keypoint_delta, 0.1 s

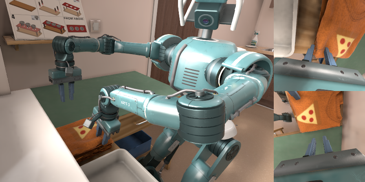R -261 326 651, -2 100 -2, -74 -3 -68, 24. L -104 439 555, -20 96 20, -65 -28 71, 34. Base. Camera 516, 3 39 92, 100 -7 0

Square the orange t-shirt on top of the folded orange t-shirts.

R500500500 L500506500 B500500500
